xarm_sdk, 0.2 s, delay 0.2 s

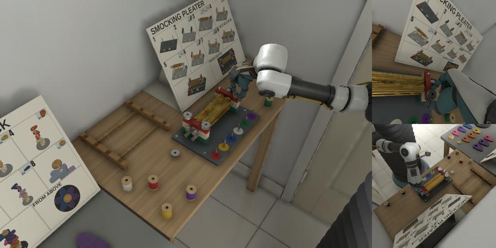R 448 -445 97, 0 -1 -100, 50 -87 1, 15, tips 17 25 125, 15 66 126, 6 44 69, -10 42 62, -22 41 56. Base. Camera 536 402 789, 6 -70 -71, -99 -12 3
arm.set_servo_cartesian([448.2, -445.1, 96.5, 179.6, 0.1, 30.0])
arm.set_gripper_position(136)
arm.move_thumb(16.7, 24.9, 124.8)
arm.move_index(15.4, 66.4, 125.8)
arm.move_middle(6.4, 44.2, 69.4)
arm.move_ring(-10.1, 41.6, 61.7)
arm.move_little(-21.8, 40.7, 55.7)
base.move(0.0, 0.0, 0.0)

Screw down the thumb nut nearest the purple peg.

arm.set_servo_cartesian([448.3, -445.4, 96.4, 179.6, 0.1, 30.0])
arm.set_gripper_position(62)
arm.move_thumb(-2.2, 31.5, 124.4)
arm.move_index(32.7, 59.7, 125.5)
arm.move_middle(6.4, 44.1, 69.5)
arm.move_ring(-10.2, 41.5, 61.0)
arm.move_little(-21.5, 40.8, 55.7)
base.move(-0.2, 0.1, 0.0)
